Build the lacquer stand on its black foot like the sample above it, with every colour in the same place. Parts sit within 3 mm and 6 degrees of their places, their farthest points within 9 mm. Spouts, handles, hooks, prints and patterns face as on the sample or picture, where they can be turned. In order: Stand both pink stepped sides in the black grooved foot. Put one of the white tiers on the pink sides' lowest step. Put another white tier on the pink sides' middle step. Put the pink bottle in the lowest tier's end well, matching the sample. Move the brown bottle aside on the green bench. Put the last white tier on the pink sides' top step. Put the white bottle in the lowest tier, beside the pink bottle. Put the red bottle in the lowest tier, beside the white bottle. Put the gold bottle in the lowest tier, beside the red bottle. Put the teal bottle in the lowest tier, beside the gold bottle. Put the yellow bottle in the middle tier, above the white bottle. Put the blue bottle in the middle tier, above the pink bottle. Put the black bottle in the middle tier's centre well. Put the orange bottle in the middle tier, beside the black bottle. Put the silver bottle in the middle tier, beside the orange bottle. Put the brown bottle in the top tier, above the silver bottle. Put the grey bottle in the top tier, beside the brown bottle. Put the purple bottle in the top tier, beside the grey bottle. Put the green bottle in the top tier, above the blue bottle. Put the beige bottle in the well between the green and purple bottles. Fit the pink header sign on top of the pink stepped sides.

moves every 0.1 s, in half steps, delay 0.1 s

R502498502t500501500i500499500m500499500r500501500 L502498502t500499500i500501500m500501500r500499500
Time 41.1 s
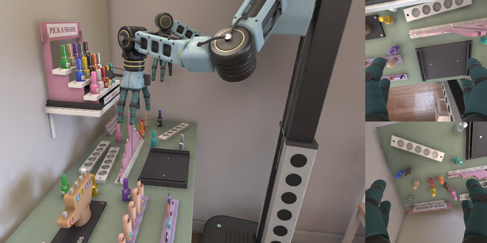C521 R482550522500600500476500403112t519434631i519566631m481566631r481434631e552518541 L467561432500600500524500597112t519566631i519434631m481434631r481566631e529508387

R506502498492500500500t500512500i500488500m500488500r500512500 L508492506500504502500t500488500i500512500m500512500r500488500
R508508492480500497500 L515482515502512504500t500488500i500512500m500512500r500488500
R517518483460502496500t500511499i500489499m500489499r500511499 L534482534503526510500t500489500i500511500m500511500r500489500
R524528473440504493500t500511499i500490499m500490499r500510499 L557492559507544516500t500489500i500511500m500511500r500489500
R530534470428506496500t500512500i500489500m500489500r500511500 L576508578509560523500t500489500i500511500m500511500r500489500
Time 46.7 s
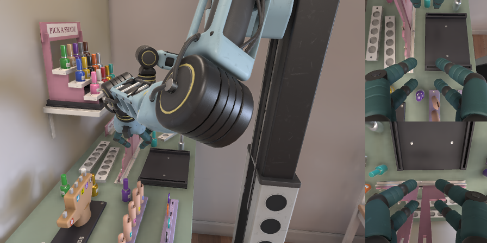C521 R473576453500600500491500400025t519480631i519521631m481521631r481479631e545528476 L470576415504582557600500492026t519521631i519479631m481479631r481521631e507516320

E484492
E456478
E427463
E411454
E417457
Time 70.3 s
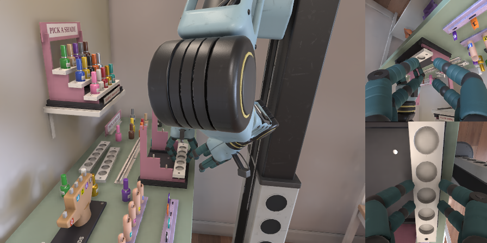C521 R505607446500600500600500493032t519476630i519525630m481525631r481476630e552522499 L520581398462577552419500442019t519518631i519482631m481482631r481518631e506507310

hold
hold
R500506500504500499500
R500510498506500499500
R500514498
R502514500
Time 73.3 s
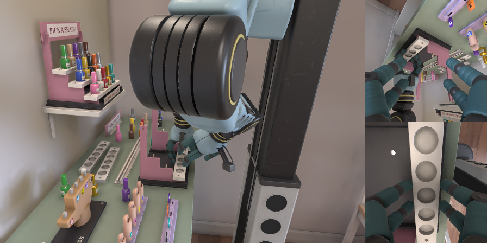C521 R505609446501600502600500493038t519473630i519528630m481527631r481473630e551523497 L510577400467575557413500450058t519537631i519463631m481463631r481537631e502503307

Ri500505500 L358486526509540504500m500499500
R500496502t500497501i500503501r500496501 L370488523509536504500
R500480502 L403502517507526502500
R503456503 L439516511504516501500
R504418507 L473518507
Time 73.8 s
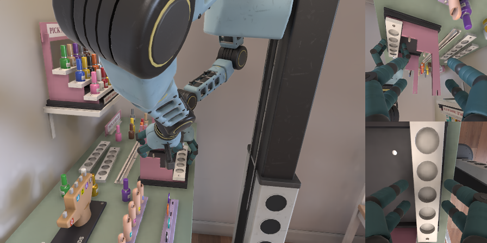C521 R505608446501600502600499493050t519467631i519533631m481533631r481467631e551523497 L485576404480571568404500472060t519538631i519462631m481462631r481539631e488491306

R504386516 L490512502
R504368542499500502500e525462562
R505368571497500505500
R503390608495500505500
R500416636496500507500
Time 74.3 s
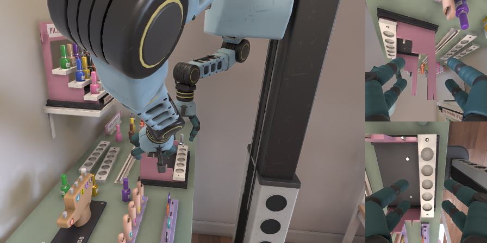C521 R505585453499600501600501493050t519467631i519533631m481533631r481466631e555517507 L483578405482570569403500475060t519538631i519462631m481462631r481539631e486492308

R485442654495500505500e491368634
R466460658497498503500e472362622
R439480650498498499500e453388594
R414492640499498496500e441424562
R395494630501500494500e443460536
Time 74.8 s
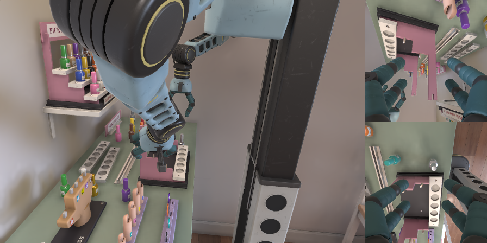C521 R500576483497600498600502493050t519467631i519533631m481533631r481466631e553493532 L483578405482570569403500474060t519538631i519462631m481462631r481539631e486492308

R387488620503500495500
R395482601 L502500500
R411490583504500499500
R434530559504500501500
R456574539
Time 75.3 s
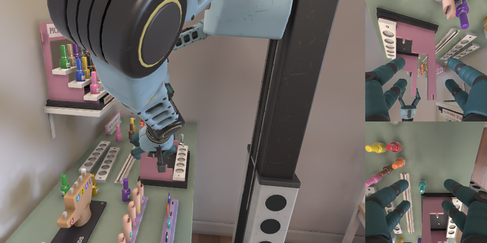C521 R479575505501600499600499493050t519467631i519533631m481533631r481466631e543489537 L483578405482571569403500474060t519538631i519462631m481462631r481539631e486492308

R476592518
R489584507
R498554500
R501528498
hold
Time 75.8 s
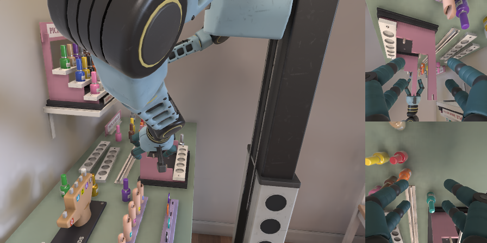C521 R474589509500600500600500493050t519467631i519533631m481533631r481466631e539500531 L483578405482571569403500474060t519538631i519462631m481462631r481539631e486492308

hold
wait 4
R501498498 L503500497
hold
hold
hold
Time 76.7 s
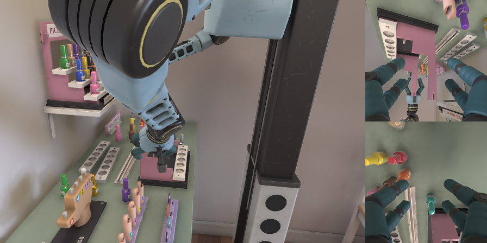C521 R474590509500600500600500494050t519467631i519533631m481533631r481466631e539501530 L483578405482570569403500474060t519538631i519462631m481462631r481539631e486492308

L494502499493494506500
L484504502483488514500
L472506503470482522500
L462508505461482526500
L452508507452486522500
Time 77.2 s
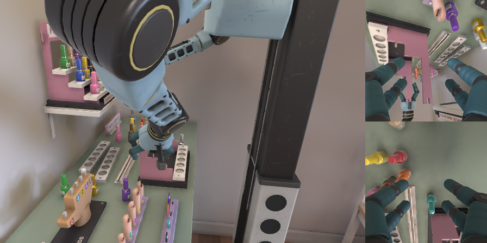C521 R474590508500600500600500494050t519467631i519533631m481533631r481466631e539501530 L480579405472575560406490469060t519538631i519462631m481462631r481539631e484493310

L445508509446492515500
L443506510444500505500
L445504511446506497500
L447502513450510487500
L448500515455512482500
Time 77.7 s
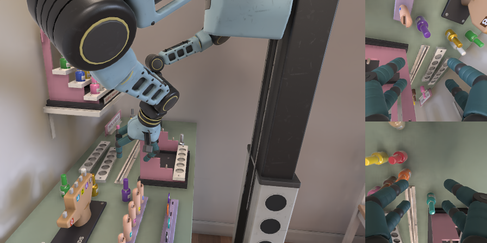C521 R474590509500600500600500494050t519467631i519533631m481533631r481466631e539501530 L469581406465589530408473473060t519538631i519462631m481462631r481539631e472494325

L444498515464514478500e444452575
L438498517475516473500
L434496518499520471500
L436496515522522470500
L445500509541522474500
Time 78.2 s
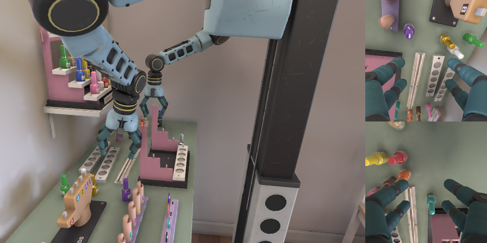C521 R474590509500600500600500494050t519467631i519533631m481533631r481466631e539501530 L457582410484597516402485489060t519538631i519462631m481462631r481539631e461485338

L454508505548520478500e511492460
R503498497 L466522502542514486500e517514469
L477532499531510493500e515526486
L489528498
L498518499
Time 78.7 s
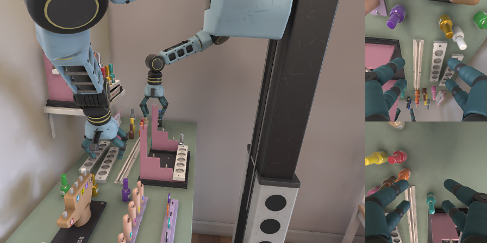C521 R474590509500600500600500494050t519467631i519533631m481533631r481466631e540501530 L449585411499591542400500499060t519538631i519462631m481462631r481539631e463484333

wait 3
L501500498
hold
hold
L501498498
Re504510499 Le501504496
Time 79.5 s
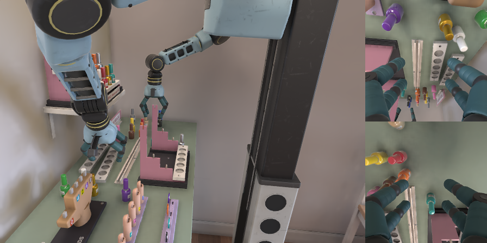C521 R474590509500600500600500494050t519467631i519533631m481533631r481466631e540501530 L449587412500590544400500499060t519538631i519462631m481462631r481539631e463485333

R501496498e505512503 Le500508492
Re504514507 Le500510490
Re500514510 Le497512488
Re501514512 Le497512488
Re501516514 L502496500e499514486
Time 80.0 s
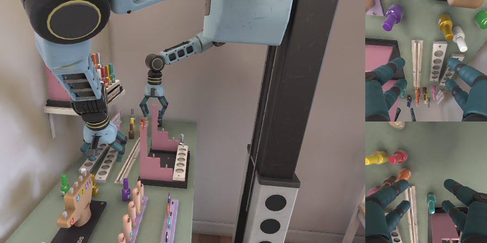C521 R474590508500600500600500493050t519467631i519533631m481533631r481466631e540502531 L449587411499590544400500499060t519538631i519462631m481462631r481539631e463487331

R502498500e500516516 Le498518484
Re500518518 Le498520484
Re498518519 Le500522484
Re498518519 Le500522484
Re498518519 Le500524484
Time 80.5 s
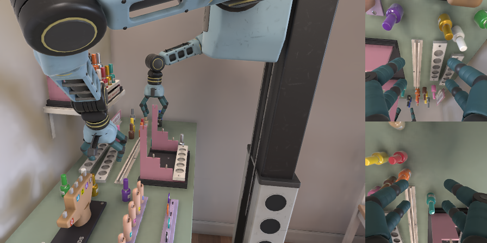C521 R474590509500600500600500493050t519467631i519533631m481533631r481466631e541505535 L449586411499590543400500499060t519538631i519462631m481462631r481539631e463490328

Re496518519 Le500524484
Re496516519 Le502526483
Re494514518 Le502526483
Re494510518 Le503526485
Re492506516 Le503528485
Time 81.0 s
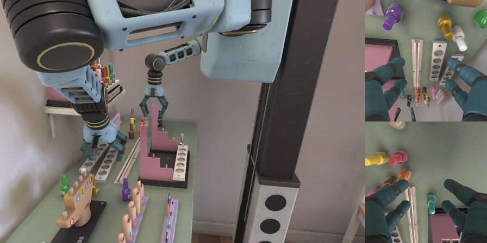C521 R474590509500600500600500493050t519467631i519533631m481533631r481466631e540508539 L449586411499590544400500499060t519538631i519462631m481462631r481539631e463495325

Re492502516 Le505526486
Re489500515 Le503526487
Re496512511 L502500500e505526486
Re507536504 Le505528486
R503500497e518560498 Le505530486
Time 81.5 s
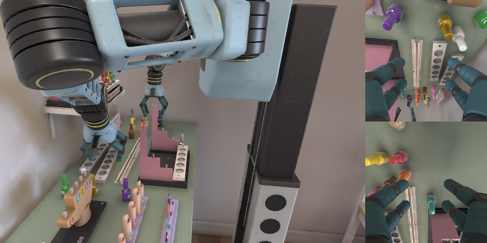C521 R474590509500600500600500493050t519467631i519533631m481533631r481466631e539509542 L449586411499590543400500499060t519538631i519462631m481462631r481539631e464500322

Re519562495 Le505528488
Re516554496 Le506524490
Re510542498 L501502498e504520493
Re506532499 Le503516495
hold
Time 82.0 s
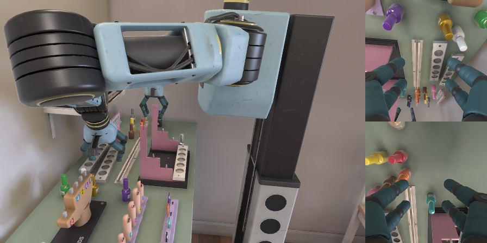C521 R474590509500600500600500493050t519467631i519533631m481533631r481466631e542520541 L449586411499590544400500499060t519538631i519462631m481462631r481539631e465506319

Re502516500 Le501510498
R502500500
hold
L502500500
hold
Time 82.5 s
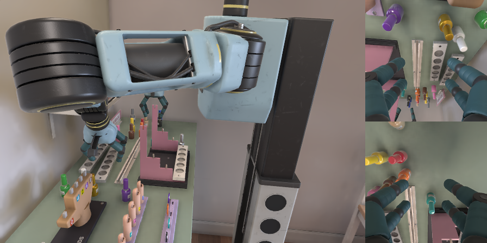C521 R474590509500600500600500493050t519467631i519533631m481533631r481466631e543524541 L449587411500590544400500499060t519538631i519462631m481462631r481539631e466507319

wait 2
Le504516493
Le511544487
Le518564481
Le523580484
L501500498e525578486
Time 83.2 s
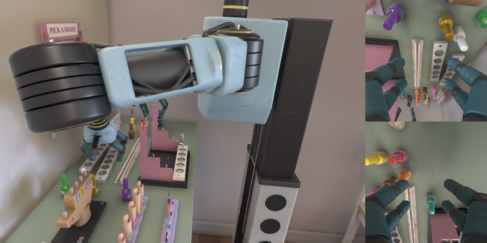C521 R474590509500600500600500493050t519467631i519533631m481533631r481466631e543524541 L449586412500590543400500500060t519538631i519462631m481462631r481539631e468516317

Le528580489
Le531580493
Le528568495
hold
hold
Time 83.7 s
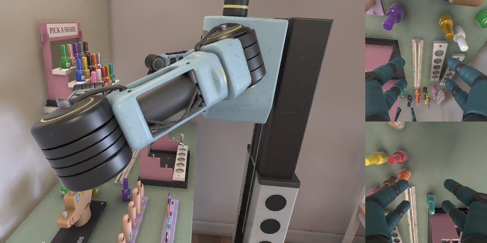C521 R474590509500600500600500493050t519467631i519533631m481533631r481466631e543524541 L449587412500590543400500499060t519538631i519462631m481462631r481539631e472528315

hold
hold
hold
L502480500502500500500
L504464499504498501500
L505470505509498504500
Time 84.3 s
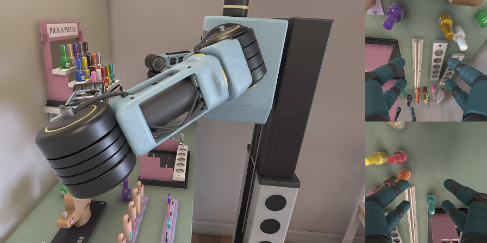C521 R474590509500600500600500493050t519467631i519533631m481533631r481466631e543524541 L449585412499590544400500499060t519538631i519462631m481462631r481539631e473530315

L510492516516496506500
L511524545529494508500
L508546574539494509500
L503556600546492510500
L499560615547494509500
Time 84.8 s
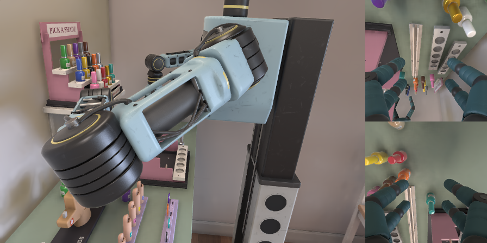C521 R474590509500600500600500493050t519467631i519533631m481533631r481466631e543524541 L450587420494582558400496496060t519538631i519462631m481462631r481539631e475533315

L488564620545496506500
L476570615537500501500
L460570592524504496500
L452568565511506493500
L452560538502508493500
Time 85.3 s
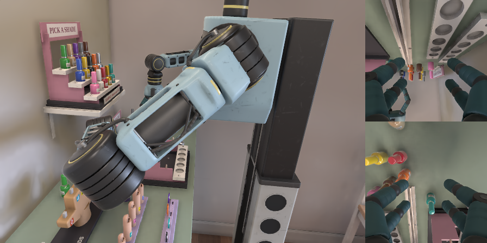C521 R474590509500600500600500493050t519467631i519533631m481533631r481466631e543524541 L446600442494565576400497494060t519538631i519462631m481462631r481539631e474546328

L460550522499508494500
L476532510
L488516503
hold
hold
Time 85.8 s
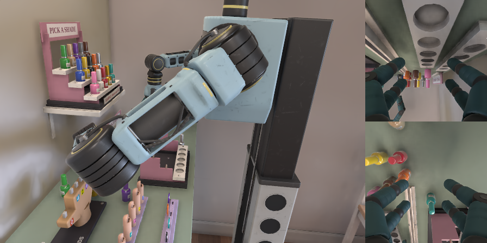C521 R474590509500600500600500493050t519467631i519533631m481533631r481466631e543524541 L439608446499565576400500499060t519538631i519462631m481462631r481539631e471548338

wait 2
L501508498t500495500i500505500m500505500r500495500
L501516498
L501522498t500495500i500505500m500505500r500495500
L501524498t500495500i500505500m500505500r500495500
L501520498t500495500i500505500m500505500r500495500
